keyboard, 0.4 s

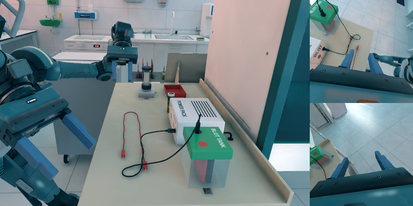R -133 237 323, 73 60 -33, -42 1 -91, 79. L -109 247 798, 6 71 -70, -99 -6 -15, 44. Base. Camera 1344, 1 39 92, 100 -4 0

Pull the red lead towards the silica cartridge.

L> d36 f81 w16 i11 e2 l1 x18
